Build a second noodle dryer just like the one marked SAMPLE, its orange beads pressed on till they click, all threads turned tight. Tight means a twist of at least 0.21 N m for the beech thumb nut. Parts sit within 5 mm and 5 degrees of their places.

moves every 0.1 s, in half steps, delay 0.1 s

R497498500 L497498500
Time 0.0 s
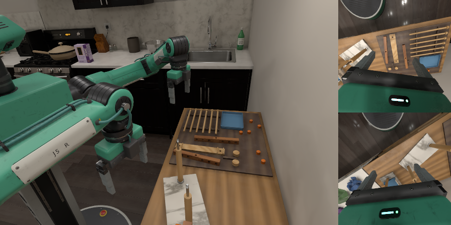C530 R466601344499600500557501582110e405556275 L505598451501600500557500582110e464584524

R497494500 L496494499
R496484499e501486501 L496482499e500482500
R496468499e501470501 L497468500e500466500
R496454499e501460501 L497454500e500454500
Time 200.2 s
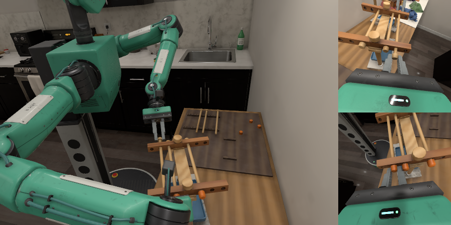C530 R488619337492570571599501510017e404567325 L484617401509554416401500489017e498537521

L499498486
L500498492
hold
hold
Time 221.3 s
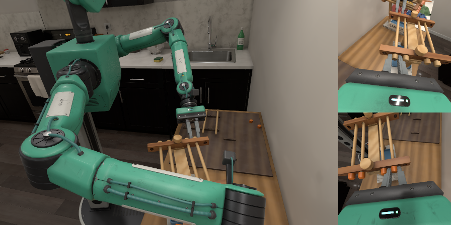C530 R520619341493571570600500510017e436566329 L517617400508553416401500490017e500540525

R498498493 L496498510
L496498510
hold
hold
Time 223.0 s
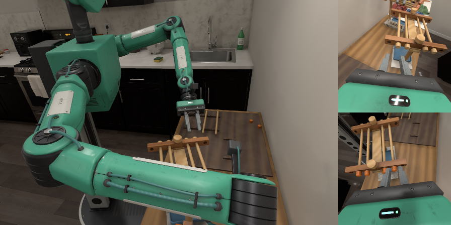C530 R523608340491573568599499514030e438564329 L519617417506552415400500493030e503541543

R540490578475478492500e544484517 L525532610500510500500
R551508593474474490500e556484521 L527534615500510500500e500540599
R554520599472472489500e564488527 L527534615500510500500
R554530599470470489500e574492534 L526534612500508500500
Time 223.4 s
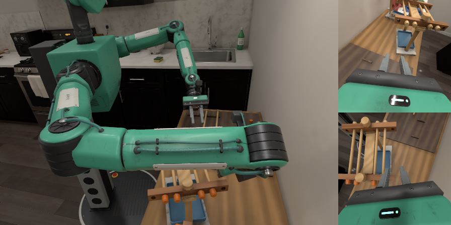C530 R533609358485585551595497532030e448561333 L525625441500552415400500500030e504549565

R554536599470470489500e575490540 L526536612500508500500
R557536599471472488500 L527536615500510500500
R557534599471472485500 L527534615500510500500
R557536599473472482500 L527534615500508500500
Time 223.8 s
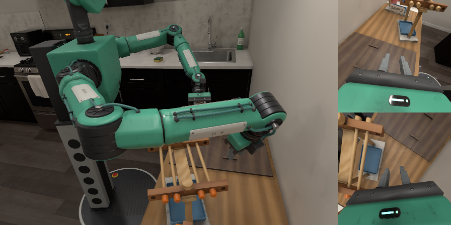C530 R544616375484594531587499550030e460559339 L531632462496552415400500505030e501555579

R557536599475472480500 L526534612500508500500e477526559
R560534599476472479500e575498564 L526536612501510501500e478526552
R561534600479470476500e572496567 L528532610500510500500e477526547
R563534601480470474500e566498570 L528534613500508500500e477528547
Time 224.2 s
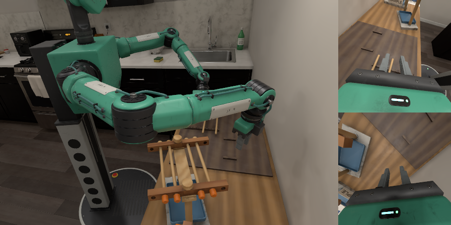C530 R558624396493599510574498567030e475559350 L537639485490553416401500512030e496561594

R563534601480472474500 L527536615500508500500
R563532601477472474500 L527536615500510500500
R563532601480470474500 L526534612500510500500
R564534602481470473500 L526532606500508500500e492528512
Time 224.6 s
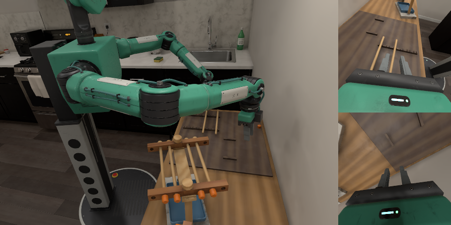C530 R573633419512599494555498584030e492560370 L543648513484552416402500519030e490569605

R565532601483472471500e552514592 L524528594501506501500
R563532601487472470500e545518588 L517522571503506500500
R564530602491470468500e539524586 L510516549501504499500
R564532602494470468500e534532589 L504508525e501512496
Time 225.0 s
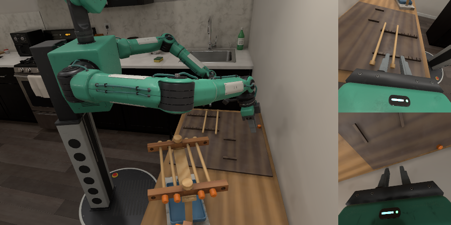C530 R586639438532594488538499592030e499562383 L547653528481553417403500523030e489571607

R566530604494472468500e529534590 Le500510497
R566530604494472468500e524542594
R563530604494472468500e518542597
R559524596494472468500
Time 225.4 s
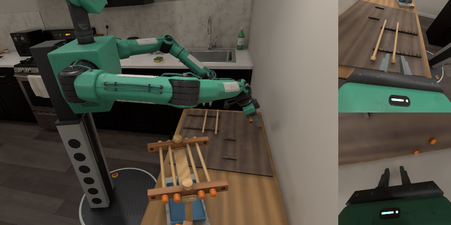C530 R602647463556583494514498599030e507571406 L548654530481553417403500523030e488573607

R552524586496474472500
R541520568496480478500
R530510545498488485500
R514504520500494492500
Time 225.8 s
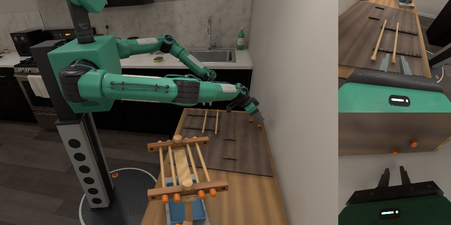C530 R611651478568573500500500600030e508577419 L548654530481553417403500523030e488573607

hold
hold
hold
hold
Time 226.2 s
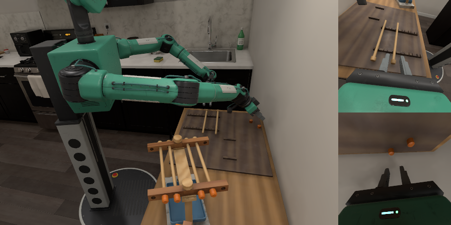C530 R612652480570572501498500600030e508579422 L548654530481553417403500523030e488573607

hold
R498498496
R498498493 L498498496
hold
R496498496
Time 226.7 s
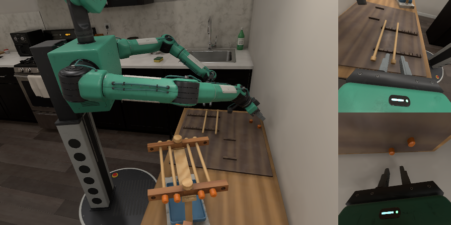C530 R613652479570572501498500600030e507579422 L548654530481553417403500523030e488573607

hold
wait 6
R497510497 L497510497
R497524497 L496526499
R497538497e496526523 L496538499
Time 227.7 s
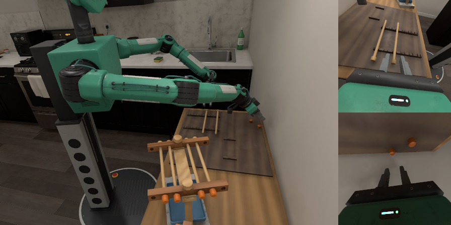C530 R612653479570572501498500600030e507579422 L548655530481553417403500523030e488573607

R499540499500500497500 L499538499
R499538499 L499530499
R497536497 L497520497500502500500
R496524499 L497508497
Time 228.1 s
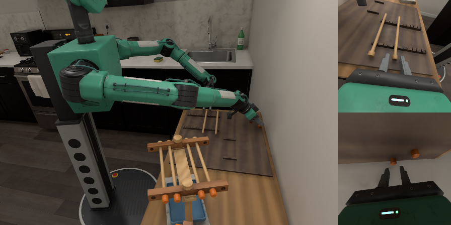C530 R613662479570571501498500600030e506586426 L548663530481553417403500523030e489580604

R494518498
hold
hold
hold
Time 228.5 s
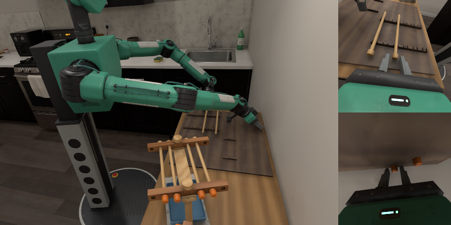C530 R612666479570571501498500600030e506588427 L548664530480553417403500524030e489580604

R497498497500500500470 L499498499500500500470
hold
hold
hold
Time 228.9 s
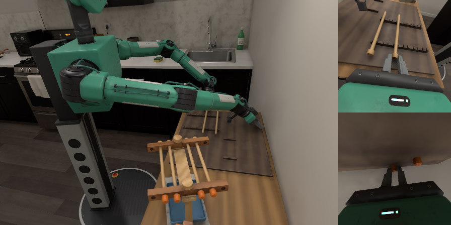C530 R613666479570571501498500600017e506588427 L548664530480552417403500524017e489580604

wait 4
R496496499
hold
hold
hold
R494484495 L494484498
R491468492500502503500 L491470495500498500500
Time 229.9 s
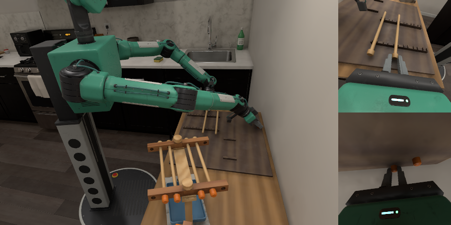C530 R612665479570571501498500600017e506587426 L548663530480553417403500523017e489580604

R480454477500506506500 L484458485
R467450462502510510500e507456450 L473456476500496500500e495466512
R450450439505514515500e503446425 L458458460500494500500
R435452423505518521500e496448411 L446460449500494500500
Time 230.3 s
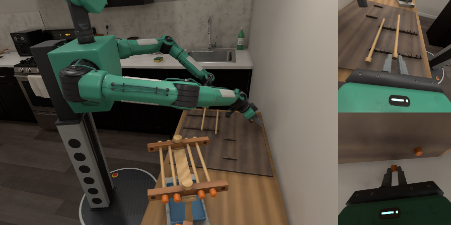C530 R606655472566575498505499600017e507577414 L543655525483553417402500521017e487572609

R422452410506522527500e490450406 L437462444500494500500
R419452407506526527500e482456406 L437464441500494500500
R418452406504526528500e476458409 L437464441500492500500
R417454407506526529500e474462415 L434466442500492500500e499488504
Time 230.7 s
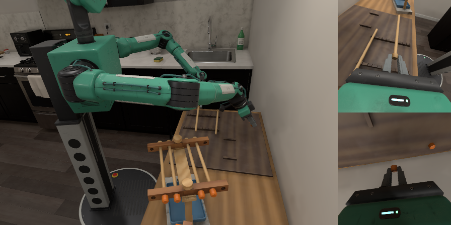C530 R590645454550586491522497597017e503567393 L530648513487553416401500515017e484565613

R418452406506524529500 L434466442500492500500
R418452406506524527500 L434466442499492501500
R417454407506526527500e460470422 L436466443499492501500e505476488
R417450407509526526500e455468425 L437466441500492500500
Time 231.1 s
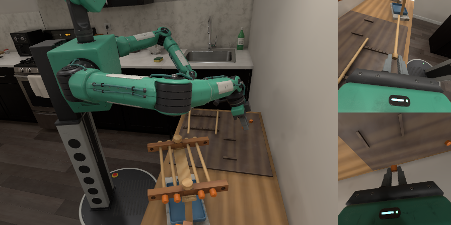C530 R573636435532594488540498592017e495559375 L517641501492552415400499509017e483560614

R417450410511526526500 L437466441500494500500
R417450410514526526500 L436464440499494499500
R415450411516526525500 L434466442499492499500
R417450413517524523500 L436466443500492500500
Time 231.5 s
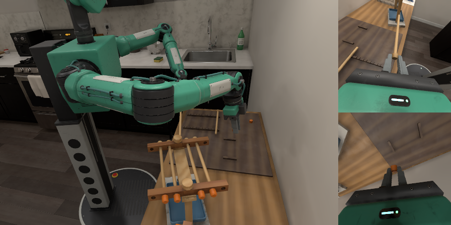C530 R555625416513599494556498583017e481555357 L504634488497552415400500504017e486554610

R418450414518524522500e424490429 L436468443500492500500
R418452411518526522500 L436466443500492500500
R417454413518526522500 L436466443499492501500
R415460411520526523500 L436466443499494499500
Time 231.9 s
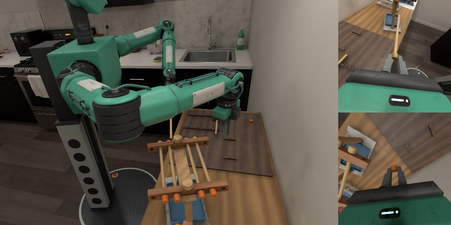C530 R539615398499600506571496571017e463554342 L490627476502553415400499498017e491549600

R414472410520526523500 L436468443499494499500
R415478409520526523500 L436468446500492500500
R415482409522526520500e403514456 L439468448500492500500
R415484409525528517500 L443470452499494499500
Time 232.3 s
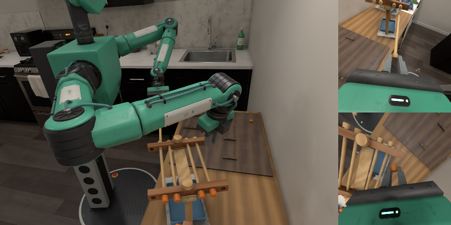C530 R521610380487596523583498556017e443558331 L478621464506553415400500492017e497545586

R414486410525528514500 L455476463497496500500
R415486411526526513500 L469484475499496501500
R420484413528526511500 L484490488e507500483
R421484411528526511500 Le502502494
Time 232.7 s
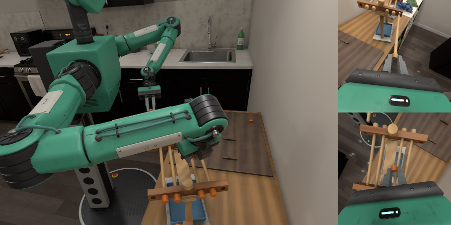C530 R506608363485590542592496540017e425562326 L471618457508552415401499490017e500544578

R421492411525526511500
R421500414525526511500
R427512419523524510500
R436520427522520509500
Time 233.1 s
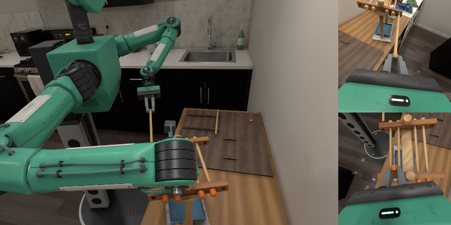C530 R488608342490578562598498519017e402568325 L471617457508552415401499490017e500544577

R450522445517516507500
R465518464512512505500
R482508484
R493502496
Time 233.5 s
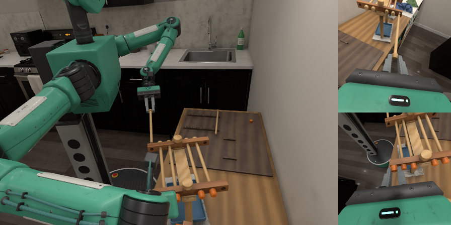C530 R480612333493571570600500510017e396569326 L471618457508552415401499490017e500544577

hold
R499498501
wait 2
R499496504 L497498503
R499496507 L496498504
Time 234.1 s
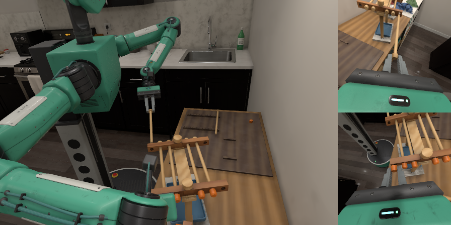C530 R480612333493571570599500510017e396569326 L471618457508552415401499490017e500544577

hold
R499498504
hold
R499498501
hold
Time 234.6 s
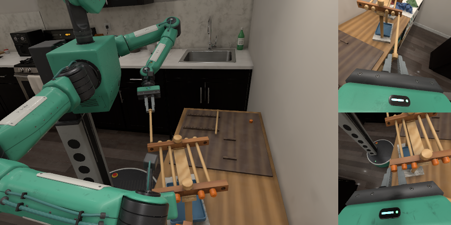C530 R481612334493571570599500510017e397569326 L470617457508552415401499490017e500544577

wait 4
L500498494
L502498486
L502500477
L500500476
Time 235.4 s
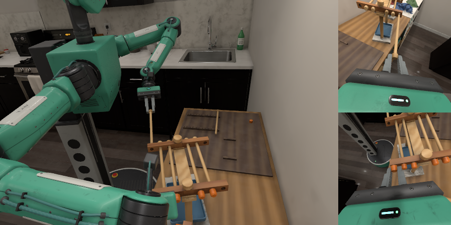C530 R480612334493571570599500510017e397569326 L471617455508552415401499490017e501544575

L499498480
L499498489
hold
L499498501
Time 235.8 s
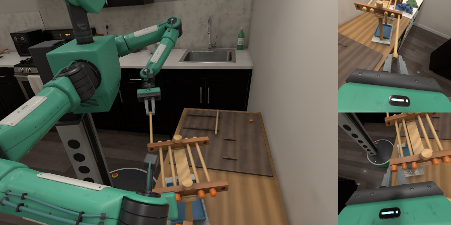C530 R481612334493571570599500510017e397569326 L471618451508552415401499490017e502544571

hold
hold
R497502503 L498500487
R497506503 L501500472
R497510503 L503498452
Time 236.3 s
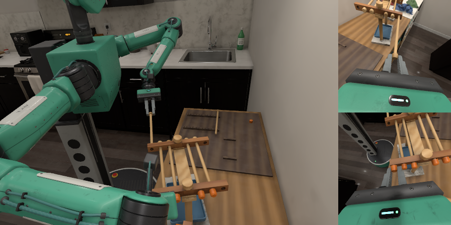C530 R480612334493571570599500510017e396569326 L471618449508552415401499490017e502544569

R497512503 L505498435
R499512504e504508501 L505498419
R498512506 L508498410
R498512506 L507498407
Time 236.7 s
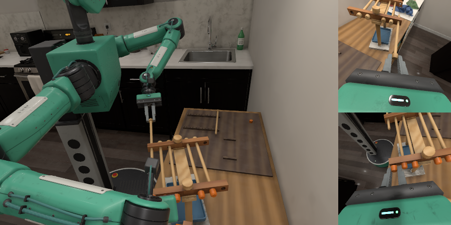C530 R481616335493571570599500510017e396570326 L473618432508552415401499490017e504543550

R496512507 L508498410e495500410
R498508509 L506498415e494502420
R498506509 L505498422e490502424
R496504507 L505498440e489500440
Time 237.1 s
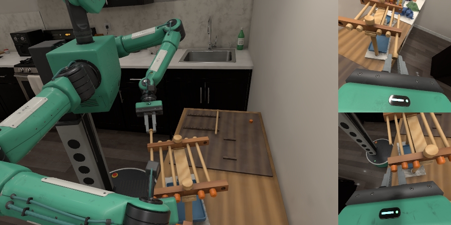C530 R480618335493571570599500510017e396570326 L475618415508552415401499490017e503543537

R498502506 L502498459500500497500e492500458
L500498482
R497498503 L498498496
hold
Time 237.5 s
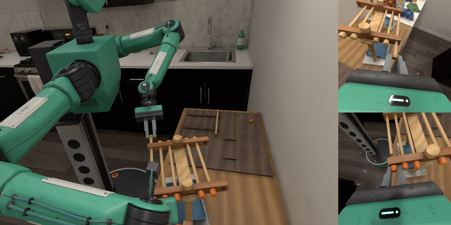C530 R480619336493571570599500510017e396570326 L476618407509552415401500490017e501543528

hold
hold
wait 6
R499498504 L499496499
L500496494501500501500
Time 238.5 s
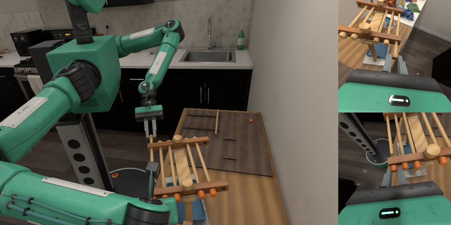C530 R480619336493571570599500510017e396570326 L476618407509552415401500490017e501542527

L501496490
R497498503 L501496487503500500500
L499496486
L499496486
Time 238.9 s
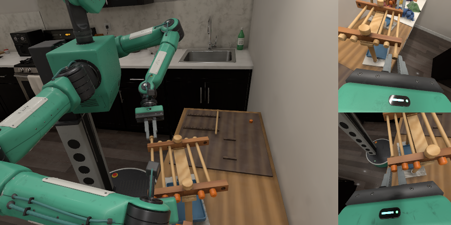C530 R480619336493571570599500510017e396570326 L476617404508554416401500490017e500540524

L499498489
L498498493
hold
hold
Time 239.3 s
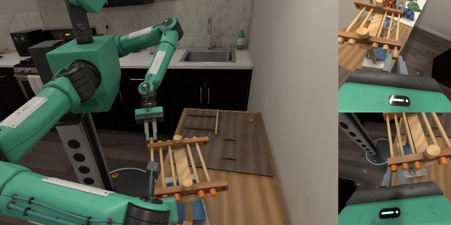C530 R480619336493571570599500510017e396570326 L476617402509554416401500490017e499539522

hold
L498498496
L499500489
L499500483
L499500483
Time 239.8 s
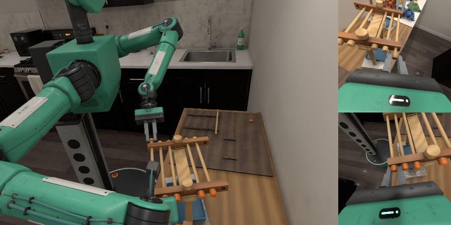C530 R480619337493571570599500510017e396570326 L477617400509554416401500490017e499540521

L499498486
L500498492
hold
hold
